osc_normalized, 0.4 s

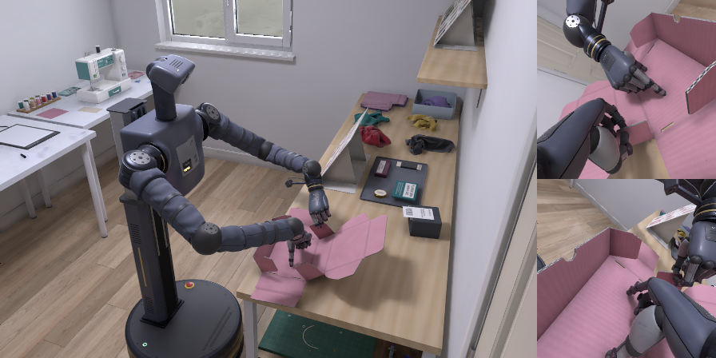R 522 13 14, 0 2 -100, -7 100 2, 69, tips 15 -12 122, 19 100 125, 6 44 74, -10 40 66, -21 39 60. L 585 138 69, 36 0 -93, -18 98 -7, 0, tips 16 -44 105, 18 -58 108, 7 -45 63, -10 -41 57, -22 -41 52. Base. Camera 906 -1248 1085, -31 81 -50, 93 36 -1

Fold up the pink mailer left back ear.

[0.000, 0.000, 0.000, 0.000, 0.000, 0.000, -0.11, 0.000, 0.000, 0.000, -0.008, 0.001, -0.004, 0.000, 0.000, 0.000, 0.000, 0.000, 0.000, 0.000, 0.000, 0.000, -0.232, -0.018, -0.117, 0.019, -0.140, 0.005, 1.00, 0.000, 0.000, 0.000, 0.001, 0.016, -0.014, 0.000, 0.000, 0.000, 0.003, -0.014, -0.006, 0.000, 0.000, 0.000, 0.000, 0.000, 0.000]
